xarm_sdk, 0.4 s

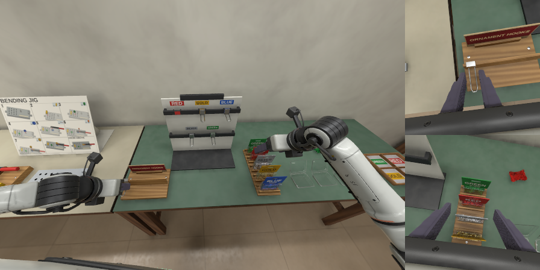R 539 -225 912, 50 8 -86, 17 -99 0, 93. L 351 355 826, 43 8 -90, 17 -99 -1, 28. Base. Head 7 45. Camera 151 9 1352, 71 8 -70, 12 -99 0
right.set_servo_cartesian([538.9, -225.0, 911.7, -180.0, -30.2, 9.5])
right.set_gripper_position(618)
left.set_servo_cartesian([350.9, 354.8, 825.9, -179.6, -26.1, 9.3])
left.set_gripper_position(184)
base.move(0.0, 0.0, 0.0)
head.move(6.7, 44.6)

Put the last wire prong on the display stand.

right.set_servo_cartesian([539.1, -224.9, 911.6, -180.0, -30.1, 9.5])
left.set_servo_cartesian([351.7, 354.7, 803.6, -179.6, -26.1, 9.4])
